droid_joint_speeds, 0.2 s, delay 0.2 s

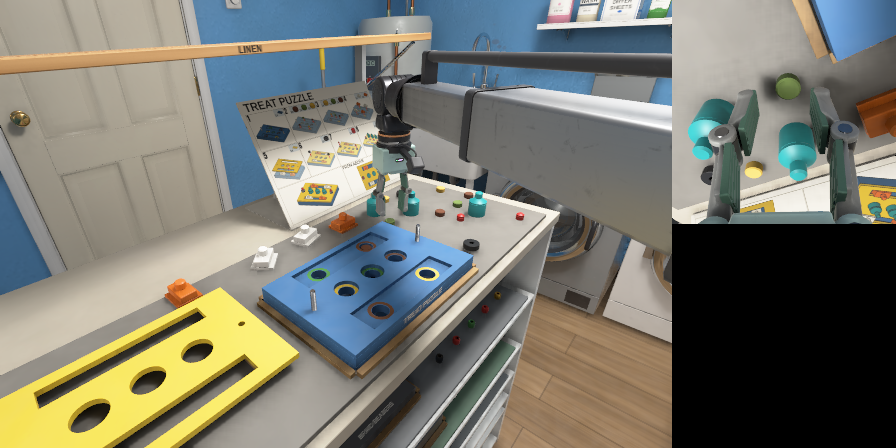R joints 31 89 225 171 0 -89 -5, 786 -436 54, 0 0 -100, 43 90 0, 40. Torso joints 668. Camera 355 143 387, 64 -61 -46, -71 -71 -4

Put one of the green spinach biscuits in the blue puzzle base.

[-0.01, -0.05, 0.001, 0.002, 0.00, 0.04, 0.30, 0.58, 0.000]
